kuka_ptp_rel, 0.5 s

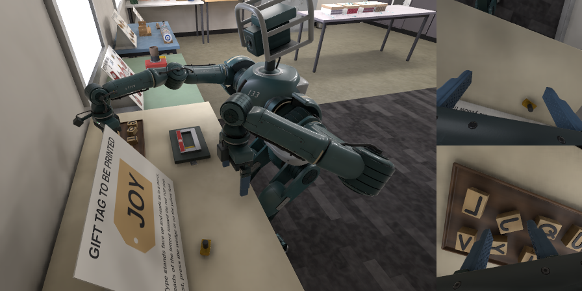R joints 104 -6 -128 20 -49 90 -6, 635 -83 897, 0 1 -100, 47 -88 0, 54. L joints 150 76 -121 124 -64 105 -133, 312 328 982, 0 0 -100, 0 100 0, 110. Torso joints 254. Base. Camera 524 775 1463, -28 -75 -60, -93 36 -1

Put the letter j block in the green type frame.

R: PTP_REL {A1 -1.14, A2 1.33, A3 0.02, A4 3.03, A5 -0.61, A6 -3.36, A7 0.53}
